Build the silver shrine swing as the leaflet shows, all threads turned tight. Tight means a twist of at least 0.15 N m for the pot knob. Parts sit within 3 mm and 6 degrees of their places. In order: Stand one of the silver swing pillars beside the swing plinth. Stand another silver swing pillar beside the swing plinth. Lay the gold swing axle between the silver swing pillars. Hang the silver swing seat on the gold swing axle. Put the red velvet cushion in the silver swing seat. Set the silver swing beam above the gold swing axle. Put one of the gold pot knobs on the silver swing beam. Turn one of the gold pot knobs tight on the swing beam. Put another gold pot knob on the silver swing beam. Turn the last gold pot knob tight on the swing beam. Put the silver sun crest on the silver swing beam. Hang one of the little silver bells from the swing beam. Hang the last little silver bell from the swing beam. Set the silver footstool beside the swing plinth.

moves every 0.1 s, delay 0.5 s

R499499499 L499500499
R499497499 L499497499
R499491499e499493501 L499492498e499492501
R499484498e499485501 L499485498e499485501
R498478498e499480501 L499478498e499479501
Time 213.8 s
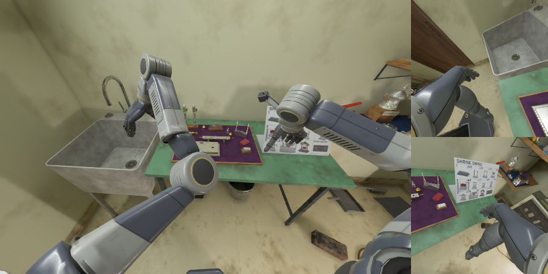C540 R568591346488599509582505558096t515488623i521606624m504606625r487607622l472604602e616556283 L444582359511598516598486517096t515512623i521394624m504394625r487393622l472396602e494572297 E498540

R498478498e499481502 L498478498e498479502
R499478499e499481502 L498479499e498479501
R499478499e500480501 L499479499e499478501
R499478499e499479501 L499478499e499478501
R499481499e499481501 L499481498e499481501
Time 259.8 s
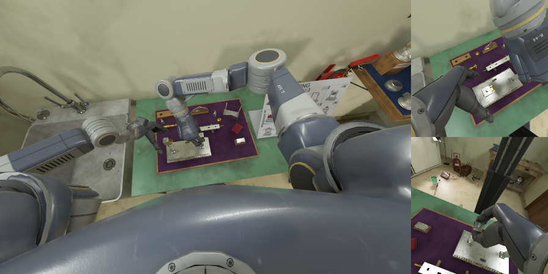C568 R496639306535594505515499401017t515529624i524561626m506562625r489543556l478542551e543573327 L456639301545585473502469405096t515512623i521394624m504394625r487393622l472396602e375569240 E491567

Rt500497500i499503500m500503500
Rt500496500i500504500m500504500
Rt500490500i500512500m500511500r500499502l501498502
Rt500492500i500510500r500498506l500499503
Rt500495500r500499505l501498506
Rm500502500r500499503l500499503
Rr500500502l501498503
Rt500501500r500500502l501499503
Rl501500504
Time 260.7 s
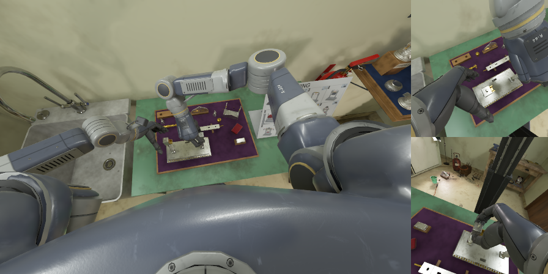C568 R496639306535594505515499401034t515522625i524570626m507570626r490542557l478541552e543573327 L456639301545585473502469405096t515512623i521394624m504394625r487393622l472396602e375569240 E491567

Rr500500502l500500502
Rr500500502l500500501
hold
hold
R499492499r500499501 L497499494
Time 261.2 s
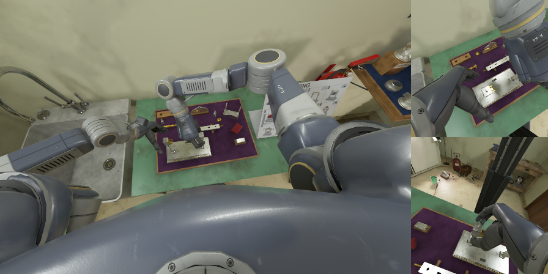C568 R496639306535594504515499401040t515519625i524575626m507575626r490541563l479539558e543573327 L456639301545585473502469405096t515512623i521394624m504394625r487393622l472396602e375569240 E491567

R495485499500500501500 L492498489
R488481499501500503500 L488498483
R481482502502500505500e489487501 L485498479501501500500
R472493511505499509500 L485498481
R465505519508499513500 L489498485
R466516525509499514500 L493498490
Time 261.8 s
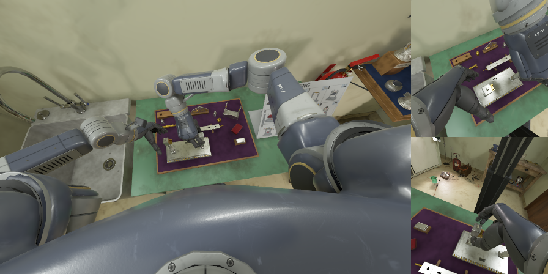C568 R494635306534594504515499401040t515519625i524575626m507575626r490540566l479539559e543572327 L454639299545585473502469405096t515512623i521394624m504394625r487393622l472396602e374568236 E491567

R469523529510498514500e487504496 L496499494
R472528528511497513500e486504496 L498499496
R473532527511497513500 L499499496
R474535524511497513500
R476536521512496513500
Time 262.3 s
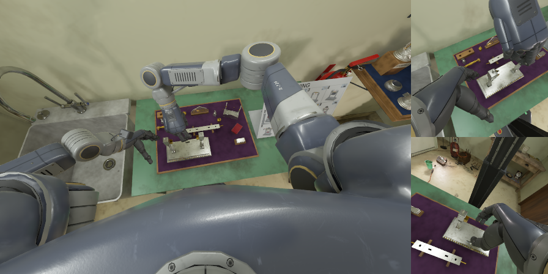C568 R478635314517597515515512402040t515519625i524575626m507574626r490540566l479539559e536569327 L447638291545585474502470405096t515512623i521394624m504394625r487393622l472396602e375560224 E491567

R477537518511495512500
R478535514509495511500e489515491
R482529508508496509500e490512492
R486522503506497507500e493511493
R491515500504497505500e495509495
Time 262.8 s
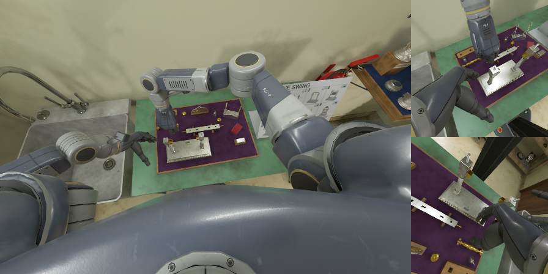C568 R461652329492593535515535408040t515519625i524575626m507574626r490540566l479539559e529575323 L446638289545585473501470405096t515512623i521394624m504394625r487393622l472396602e375559222 E491567

R495509500502498503500e496507496
R497505499501499502500e497504497
R499503499e499501498
R500502499501500501500
hold
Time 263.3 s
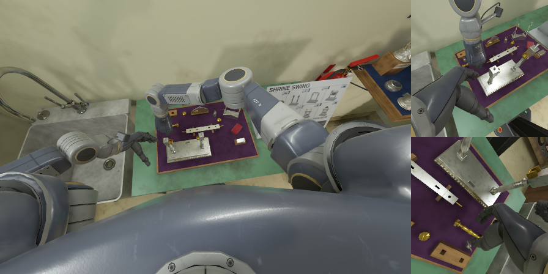C568 R450667334476586545515549414040t515519625i524575626m507574626r490540566l479539559e524582319 L446638289545585473501470405096t515512623i521394624m504394625r487393622l472396602e375559222 E491567

R502499499
hold
hold
hold
R499504502t500502499i500497499m500499499
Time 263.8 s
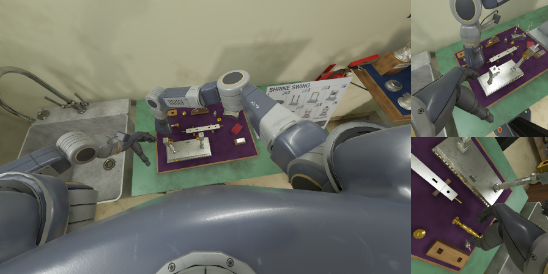C568 R449669334474585546515550415040t515519625i524575626m507574626r490540566l479539559e524583318 L446638289545585473501470405096t515512623i521394624m504394625r487393622l472396602e375559222 E491567

R498509505500499500500t500507499i500495499m500496499r500500499
R498512505t500504500m500496500r501500500
R498512505t500503500i500498500m500499500
R498512505t500508498i500495499m499496499r500501498l500501498
R498512506500500500500t500501500i500500501m500499500r499500500l501500500
R498509505t500507499i500497500m500496500r499500499l500500499
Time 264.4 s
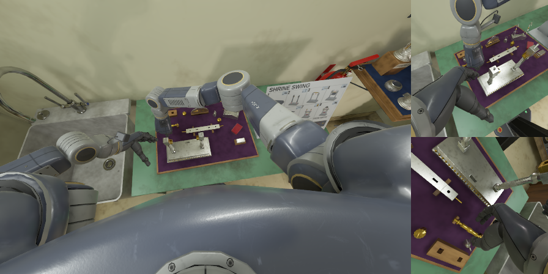C568 R448670335474585546515550415038t515521624i524573625m507574625r490540566l479539559e522584317 L446638289545585473501470405096t515512623i521394624m504394625r487393622l472396602e375559222 E491567

R499507503500499500500t500498501i500501501m500501501r500500502l500500501
R499505501t500497501m500500501l500500501
R500502501i500501500
hold
R502499499
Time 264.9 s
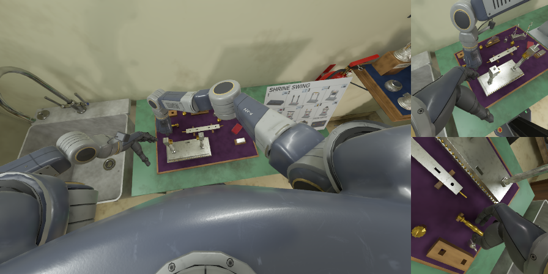C568 R447677339474585545515550415026t515528623i524569625m506569625r490540565l479539558e516588312 L446638289545585473501470405096t515512623i521394624m504394625r487393622l472396602e375559222 E491567

hold
hold
R501499499t500505500i500496500m500495500
Rt500506500i500495500m500494500
Ri500495500m500494499
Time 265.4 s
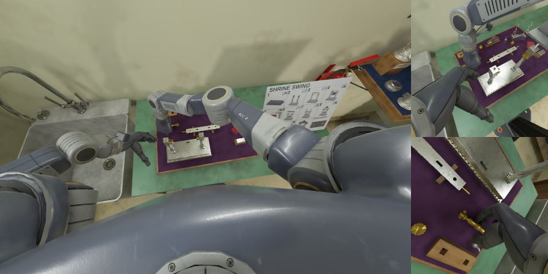C568 R446679340474585545516550415029t515525625i524569625m506569626r490540566l479539560e513589310 L446638290545585473501470405096t515512623i521394624m504394625r487393622l472396602e375559222 E491567

Rt500505500i500499500m500499499
Rt500505500i500501500
Ri500501500
Rt500505500
Rt500505500
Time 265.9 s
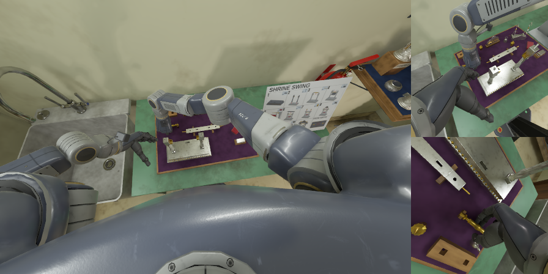C568 R446679340474585545516550415020t515530625i524565626m506565626r490540566l479539560e513589309 L446638290545585473501470405096t515512623i521394624m504394625r487393622l472396602e375559222 E491567

Rt500505500
Rt500505500
Rt500505500
Rt500502498i500497499m500498499
Rt500505498i499495499m500496499r500500497l500500498
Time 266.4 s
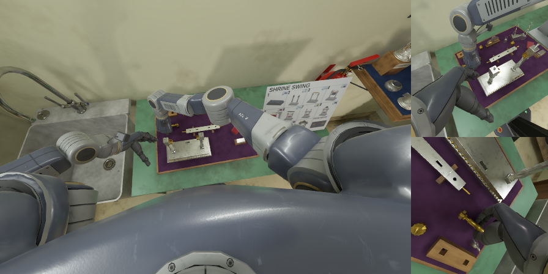C568 R446679340474585545516550415015t515537625i524566626m506566625r490540566l479539560e513589309 L446638290545585473501470405096t515512623i521394624m504394625r487393622l472396602e375559222 E491567

Rl501500497
Rt500506498i499495499m500496499r500500497
Ri500496499r500500497l501501497
R501498499r500500497
R502492499l500500498
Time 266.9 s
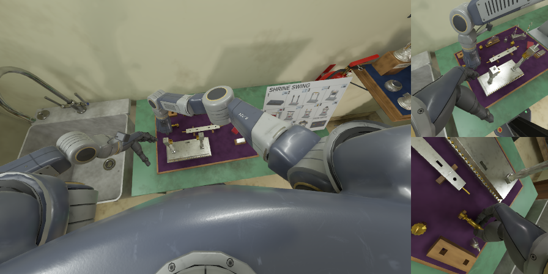C568 R446679340474585545516550415011t515540624i524566625m507566625r490540566l479539559e513589309 L446638290545585473501470405096t515512623i521394624m504394625r487393622l472396602e375559222 E491567

R502483497r500500497l500500498
R505474492497501501500
R509466485494502501500e523484521
R515460481492501501500t501506498r500501499l500501499e530481522
R521458478491500501500e534484520
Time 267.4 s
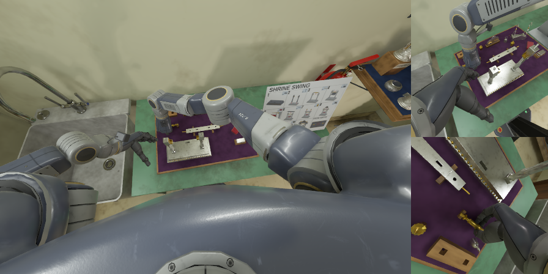C568 R446678340473585545516550415010t515540624i524565625m507565625r490540561l479540555e514588310 L446638290545585473501470405096t515512623i521394624m504394625r487393622l472396602e375559222 E491567

R524457480490500501500e536486516
R526457481489500501500e535487513
R529458482489500501500e535489510
R531459482489499501500e534489508
R531462480488499501500
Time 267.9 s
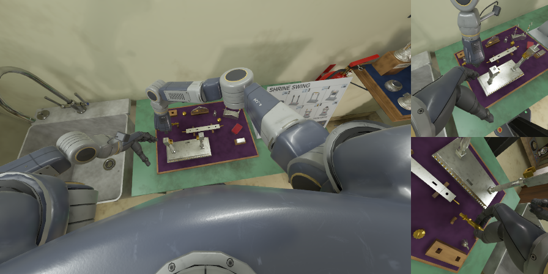C568 R452660332473589536514541410010t515540624i524565625m507565625r490541559l479541553e529580322 L446638289545585473501470405096t515512623i521394624m504394625r487393622l472396602e375559222 E491567

R530465476488499500500
R526470471487498500500
R521476467487498500500e520503498
R514485470489499500500e512503498
R507493476492499500500
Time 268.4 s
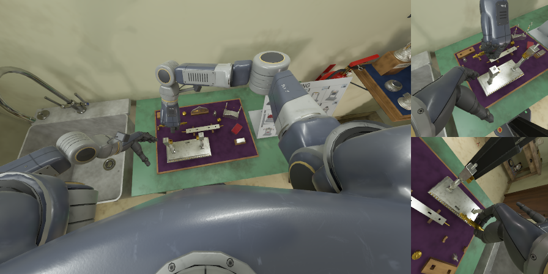C568 R468637321471594517515522404010t515540624i524565625m507565625r490541558l478541553e550573327 L446638289545585473501470405096t515512623i521394624m504394625r487393622l472396602e375559222 E491567

R504501485495500500500
R502506493498500500500
R501506497
R501504499
R501502499499500500500
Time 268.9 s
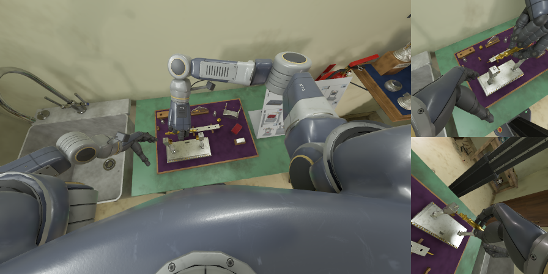C568 R477627305471596497517502402010t515540624i524565625m507565625r490541558l478541553e559575326 L445638289545585473501470405096t515512623i521394624m504394625r487393622l472396602e375559222 E491567

hold
hold
hold
R501503501501500500500
R501507502
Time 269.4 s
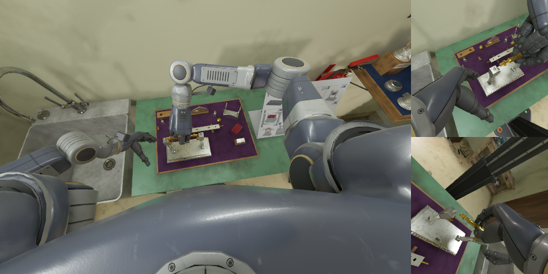C568 R478629304471595495517500402010t515540624i524565625m507565625r490541558l478541553e559577326 L446638289545585473501470405096t515512623i521394624m504394625r487393622l472396602e375559222 E491567

R503508501
R504506501
R505503501500500499500
R505501500501500498500
R503501499501500498500
R501501499500500497500
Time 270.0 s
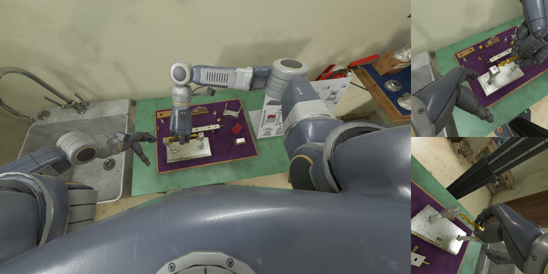C568 R478632304471596495517500402010t515540624i524565625m507565625r490541558l478541553e559579325 L446638289545585473501470405096t515512623i521394624m504394625r487393622l472396602e375559222 E491567

R500501499500500497500
R500501499501500497500e495495502
R501501499501500497500e496495502
R501500499501500497500e495495502
R501501499
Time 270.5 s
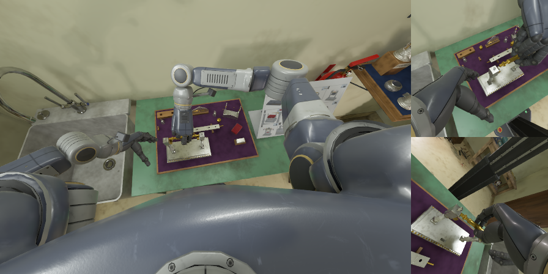C568 R479634305474597495517500402010t515540624i524565625m507565625r490541558l478541553e559579325 L446638289545585473501470405096t515512623i521394624m504394625r487393622l472396602e375559222 E491567

R501501499500500498500
R500504499500500497500
R500506499
R500508498
R500509498
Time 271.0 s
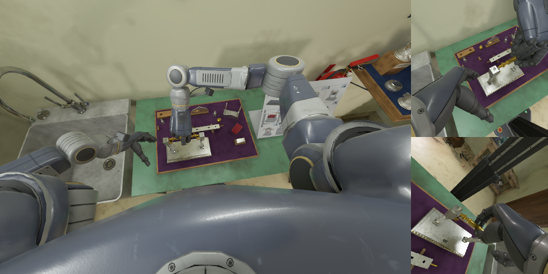C568 R479634305479598497517500402010t515540624i524565625m507565625r490541558l478541553e556576326 L446638289545585473501470405096t515512623i521394624m504394625r487393622l472396602e375559222 E491567

R501508499t502506498m499496498r499501499
R501507500
R501505499
R501504499
hold
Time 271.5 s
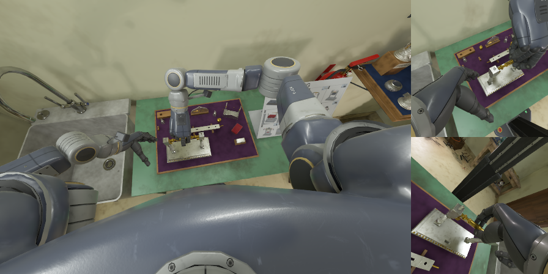C568 R478638305482598497517500402010t515540624i524565625m507565625r490541558l478541553e554578326 L446638289545585473501470405096t515512623i521394624m504394625r487393622l472396602e375559222 E491567

hold
Rt501504499i499497500m500498500
Rt500501500i500499500m500499500
Rt500499500i500501500m500501500
Rt500498500i500502500m500502500
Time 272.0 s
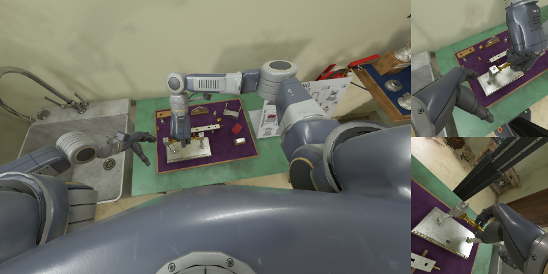C568 R478641305482598497517500402010t516540624i524564625m506564624r490542558l478541553e553579325 L446638289545585473501470405096t515512623i521394624m504394625r487393622l472396602e375559222 E491567

Rt500497500i500504500m500504500
Rt500496500i500505500m500505500
Rt500489500m500506500r500500502l500500502
Rt500490500i500501500m500502500l500500503
Ri500498500m500499501r500499506l500500503
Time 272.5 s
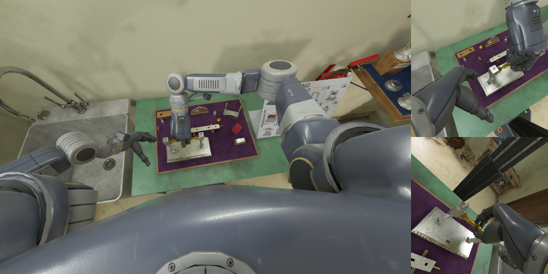C568 R478641305482598497517500402012t516538624i524566626m506565625r490542558l478541553e553579326 L446638290545585473501470405096t515512623i521394624m504394625r487393622l472396602e375559222 E491567

Rt499496500i500498500m500497501l500500503
Rm500498500r500499504
Rr500499503
Rr500500502l500500501
hold
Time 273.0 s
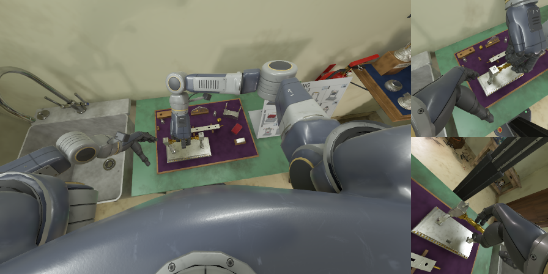C568 R478641305482598497517500402028t515527624i524569626m506571625r490542561l478541555e553579325 L446638289545585473501470405096t515512623i521394624m504394625r487393622l472396602e375559222 E491567

Rr500500501
Rl501499501
hold
R502498499
R503494499
R503490499l500499501
R504485499e503490503
R504482499501501500500
R504485500l501500500
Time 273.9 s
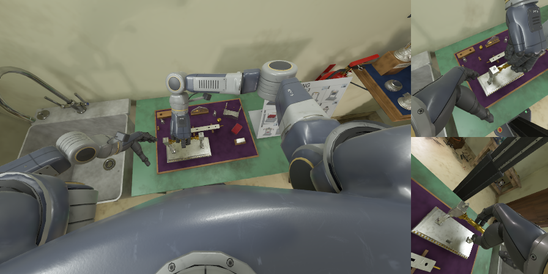C568 R478641305482598497517500402028t515526624i524568626m506568625r490540566l478540559e554579325 L446638289545585473501470405096t515512623i521394624m504394625r487393622l472396602e375559222 E491567

R503490499
R502494499
hold
hold
hold
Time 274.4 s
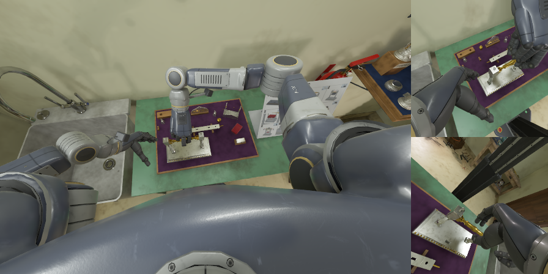C568 R480634305482598498517501401028t515526624i524568626m506569625r490540566l478539559e556575327 L446638289545585473501470405096t515512623i521394624m504394625r487393622l472396602e375559222 E491567

Rt500499500i500502500m500499500
Rt500491502i499511502m500492496
Rt500478502i497525502m499479478
Rt500468499i495530499m500478462
Rt501471497i495526496m500486459
Ri494515496m501495471
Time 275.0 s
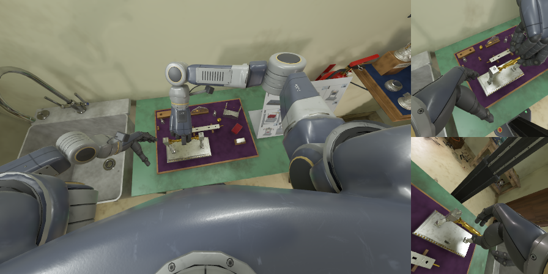C568 R480632305482598498516501401028t515526624i524568626m506568625r490540566l479539559e556575327 L446638289545585473501470405096t515512623i521394624m504394625r487393622l472396602e375559222 E491567

Rt500491498m501498488
Rm501499494
hold
R504498500501499500500t500503501i500497501r500500499
R509495501502497499500t500507502i500493502m500500497r500500497l500500498
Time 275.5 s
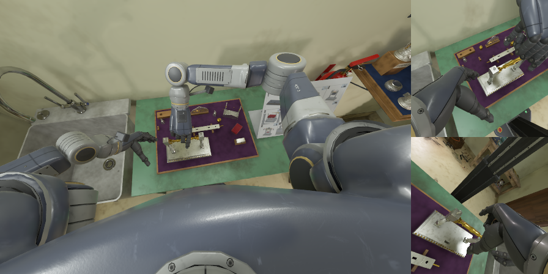C568 R480632305482598498516501401069t515491624i518604624m506545580r490540566l479539559e556575327 L446638289545585473501470405096t515512623i521394624m504394625r487393622l472396602e375559222 E491567

R516491503504494498500t500502501i500498501m499500500r500500499l500500501
R523488506506492498500t500499500i500501500r500500501l500500501
R530487508507489497500e513482502
R535489511508487495500m500500501r500500501e513479502
R536492513508487494500e512480501
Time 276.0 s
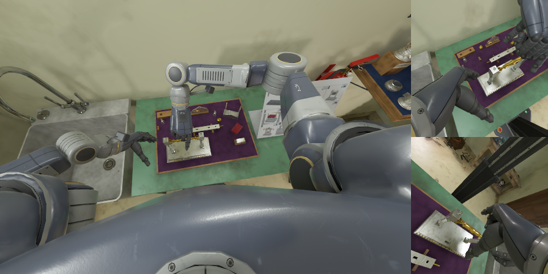C568 R482631305483599499519502402068t515490624i516603625m507544574r490540566l479539559e557574327 L446638289545585473501470405096t515512623i521394624m504394625r487393622l472396602e375559222 E491567

R536497514508487493500
R535501515508486492500
R534505516508486492500e509486499
R533508517508487492500e504476501
R531512518508487491500e502479501
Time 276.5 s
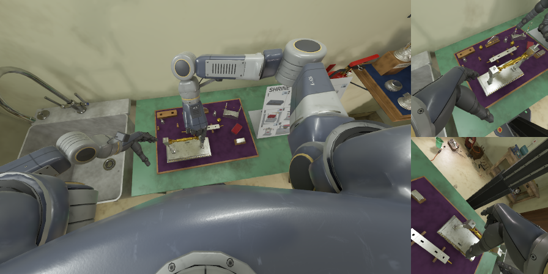C568 R498625312489599509539513409069t515489623i516603625m506544574r490540566l479539560e564565328 L446638289545585473501470405096t515512623i521394624m504394625r487393622l472396602e375559222 E491567

R529515519507487491500e499490500
R527517519507487491500
R526521519508487491500
R524524520508487491500
R521527520508488491500
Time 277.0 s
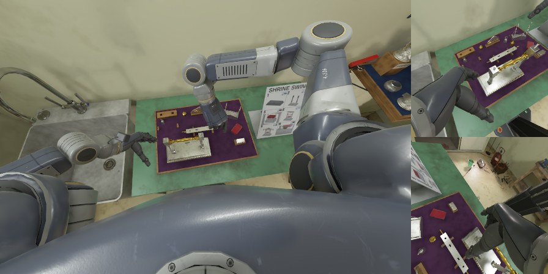C568 R516630322500597523564518425069t515489623i516603625m506544575r490540566l479539560e568556327 L446638289545585473501469405096t515512623i521394624m504394625r487393622l472396602e375559222 E491567

R519529521509488491500
R517531521509488490500
R514533521509488490500
R511535521509489491500
R508535520508490492500
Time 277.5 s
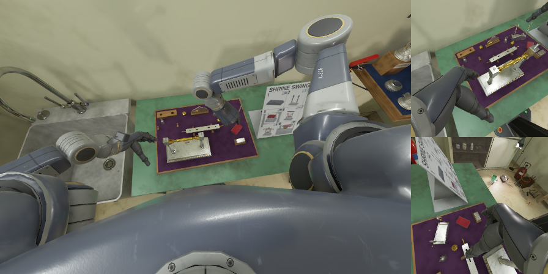C568 R530642334509592538583514446069t515489623i516603625m506544575r490540566l479539560e567557328 L445638290545585473501470405096t515512623i521394624m504394625r487393622l472396602e375559222 E491567

R506531517507492493500
R503524513506493494500e490527495
R502517508505495496500e498526494
R502511505503498498500e501519495
R501507503502499499500
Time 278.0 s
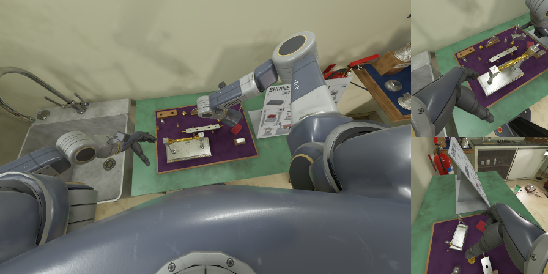C568 R537660347514582555594506467069t515489623i516603625m506544575r490540566l479539560e557567328 L446638289545585473501470405096t515512623i521394624m504394625r487393622l472396602e375559222 E491567

R501505502501499499500
hold
hold
hold
R501500499
